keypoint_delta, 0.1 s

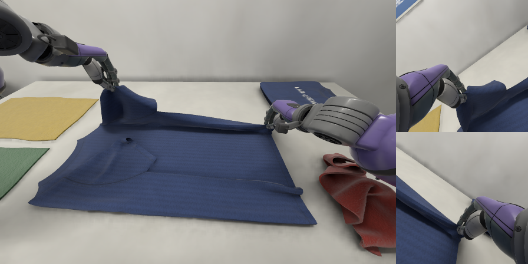R 246 310 336, 2 95 30, 6 -30 95, 0, tips 16 42 122, 21 57 125, 4 56 124, -13 53 122. L -246 182 356, 1 98 21, -5 22 -98, 0, tips 16 -43 122, 21 -57 125, 4 -56 124, -12 -53 122. Base. Head 0 46. Camera 1159, 0 72 70, 100 0 0

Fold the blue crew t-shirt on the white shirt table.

R498500502500500495500498503t500508497i500492497m500498499r500501500 L498500502t500493497i500507498m500501500r500500500 B498499500 E499500
